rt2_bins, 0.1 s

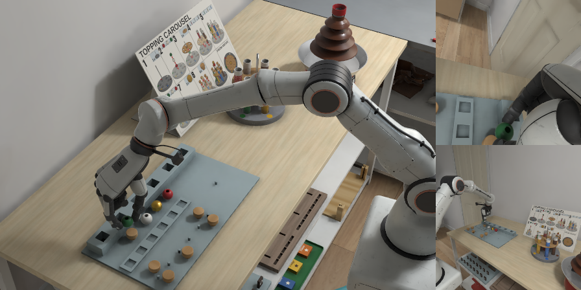R 747 251 83, -7 3 -100, 58 82 -2, 10, tips 21 44 176, 22 90 178, 9 62 93, -14 58 82, -31 59 74. Base. Camera 114 1178 1290, 29 -70 -66, -92 -39 0

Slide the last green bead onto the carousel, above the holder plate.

0 126 112 133 127 128 115 255 128 128 128 128 128 128 128 128 127 128 129 127 128 128 128 128 128 128
